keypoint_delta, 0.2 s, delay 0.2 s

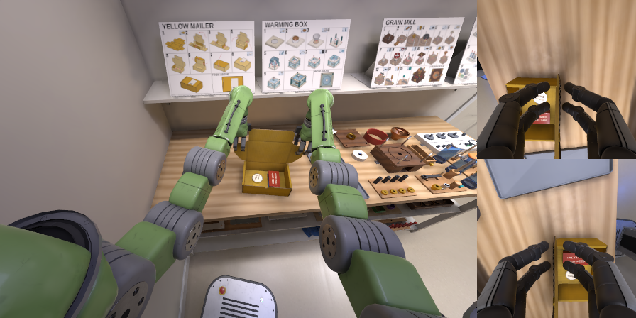R 299 546 547, 0 100 1, -8 1 -100, 21, tips 19 -19 147, 18 18 146, -18 18 147, -18 -18 147. L 6 544 572, 0 100 1, 8 -1 100, 21, tips 18 19 146, 18 -18 146, -18 -18 146, -18 18 146. Base. Head 10 48. Camera 735, 0 75 67, 100 0 0

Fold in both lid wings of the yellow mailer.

R500498499500501504499501495t500500500i500500500m500500500r500500500 L500499500500500504499500496t500499500i500500500m500500500r500500500 B500500500
